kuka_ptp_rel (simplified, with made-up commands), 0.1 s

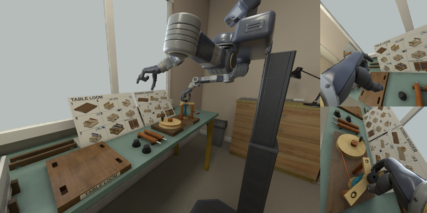R joints 63 80 -94 76 109 -58 -51, 535 -296 231, 0 0 -100, 58 81 0, 45, tips 15 17 124, 24 76 125, 6 77 125, -10 40 66, -21 39 60. L joints 82 97 -83 131 40 -80 89, 461 338 413, 39 13 -91, -76 -51 -40, 57, tips 15 2 124, 15 -96 125, 6 -44 74, -10 -40 66, -22 -39 60. Torso joints 819. Base. Camera -90 812 438, 65 -73 -21, -74 -67 0

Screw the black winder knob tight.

R: PTP_REL {A1 -4.27, A2 -0.43, A3 2.23, A4 -6.95, A5 2.06, A6 -8.60, A7 -12.67}
R: GRIP(45.3)
L: PTP_REL {A1 0.00, A2 0.03, A3 0.05, A4 0.06, A5 0.04, A6 -0.06, A7 0.03}
L: GRIP(57.0)
